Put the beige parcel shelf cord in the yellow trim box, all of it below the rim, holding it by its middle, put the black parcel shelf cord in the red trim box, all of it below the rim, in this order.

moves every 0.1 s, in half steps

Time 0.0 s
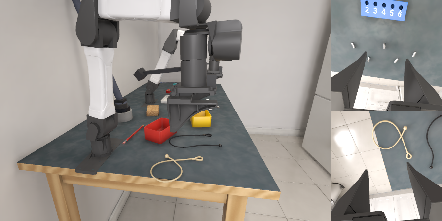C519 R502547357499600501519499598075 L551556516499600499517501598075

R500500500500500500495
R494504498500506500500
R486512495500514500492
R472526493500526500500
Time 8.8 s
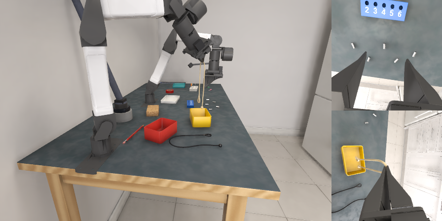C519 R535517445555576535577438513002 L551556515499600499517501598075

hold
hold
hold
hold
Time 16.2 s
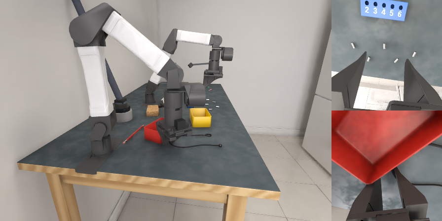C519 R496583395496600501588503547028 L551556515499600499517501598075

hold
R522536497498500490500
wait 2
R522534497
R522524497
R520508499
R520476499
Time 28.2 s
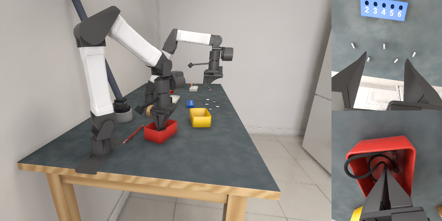C519 R489580410501600500412501547002 L551556515499600499517501598075

R492496502
R492480502
R492448504
R496410506502502500500
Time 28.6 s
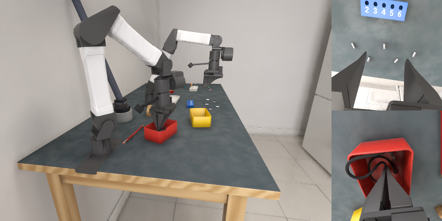C519 R488578410499600498412500547002 L551556515499600499517501598075

R500372510508502490500
R498346510515502481500
R488336505519500473500
R478336501521500471500
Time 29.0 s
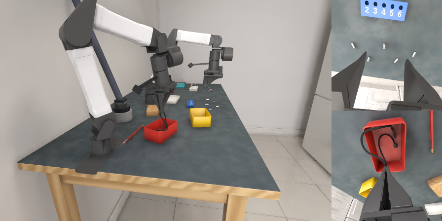C519 R491560413510599507412506548002 L551556516499600499517501598075

R472342499521500469500
R474346497521502467500
R476348499522502465500
R480356499521504467500
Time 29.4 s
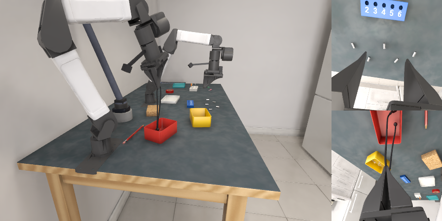C519 R489534415531592522414517548002 L551556515499600499517501598075

R480396499513504477500
R480446499504504492500
R468510503494504510500
R460558508487504525500
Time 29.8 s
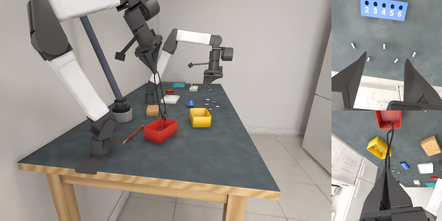C519 R487524416538588528416521549002 L551556515499600499517501598075

R470586505483502533500
R490602494478504535500
R521596477477504531500
R549584468479504523500
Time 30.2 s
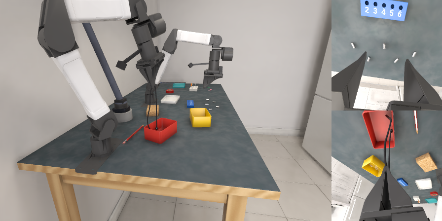C519 R484536415524595517414513549002 L551556515499600499517501598075

R564578465481500517500
R563582469481496517500
R541592484483492519500
R514602499487492521500
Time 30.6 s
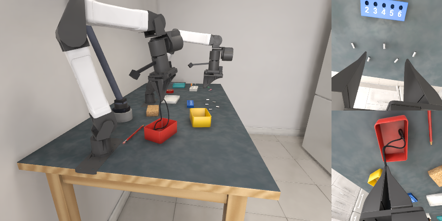C519 R492549410513599505414509550002 L551556515499600499517501598075

R494610510489492524500
R483610517491496522500
R485608521495496518500
R489602526500498510500
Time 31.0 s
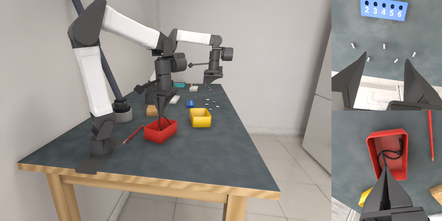C519 R490563410502600499412502548002 L551556515499600499517501598075

R495596524
R499592522
R501580520
R503566520504502496500
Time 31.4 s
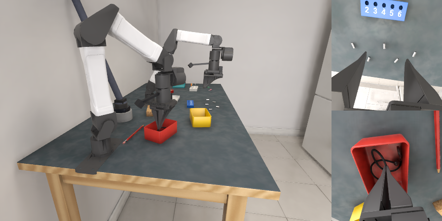C519 R488577411498600498412499547002 L551556515499600499517501598075

R505546518
hold
hold
R500512508
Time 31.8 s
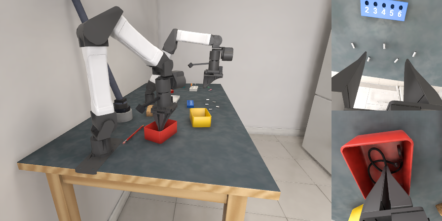C519 R489580413501600500412501547002 L551556515499600499517501598075

hold
hold
hold
hold
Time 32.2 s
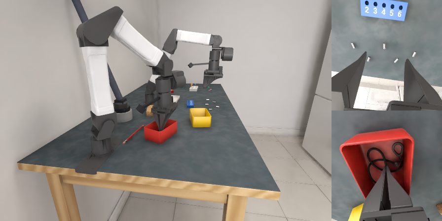C519 R490580413501600500412501548002 L551556515499600499517501598075

hold
hold
hold
hold
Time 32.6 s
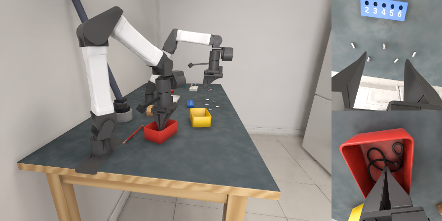C519 R490580413501600500412501548002 L551556515499600499517501598075

hold
hold
hold
R492510502500500504513
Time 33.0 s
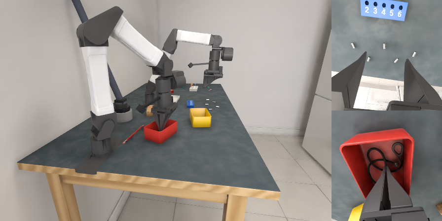C519 R490580413501600500412501548002 L551556515499600499517501598075

hold
hold
hold
R492508502
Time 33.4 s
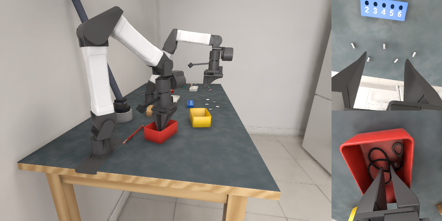C519 R489580413501600500412501548015 L551556515499600499517501598075

R492500502
R494488500
R494462500
R494432500
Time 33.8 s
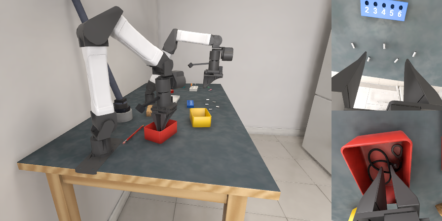C519 R489579412500600499412500548015 L551556515499600499517501598075

R498398502
R494374500502500498511
R481370487
R463384476500500504505
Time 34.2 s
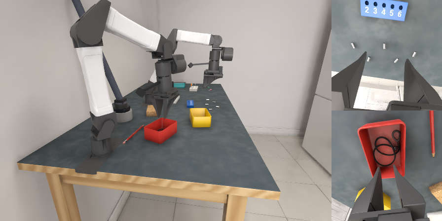C519 R491563414504600502412503548031 L551556515499600499517501598075

R451410470
R451438470
R461462478
hold
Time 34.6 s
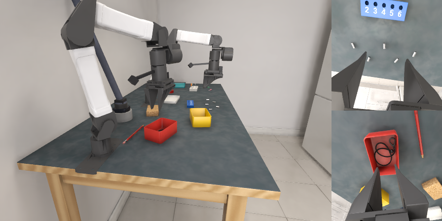C519 R485555410501600500412501548031 L551556515499600499517501598075

hold
R494486502
hold
hold
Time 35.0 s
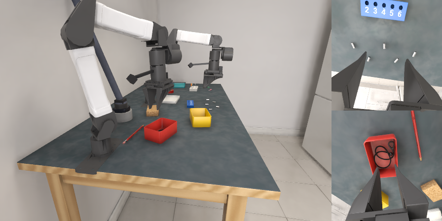C519 R484554409499600499412500548031 L551556515499600499517501598075

hold
hold
hold
hold
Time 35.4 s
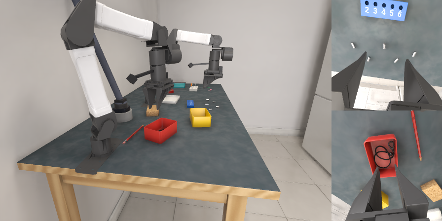C519 R484554409499600499412500548031 L551556515499600499517501598075

hold
hold
hold
hold
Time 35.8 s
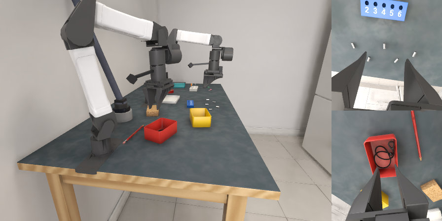C519 R484554409499600499412500548031 L551556516499600499517501598075

done
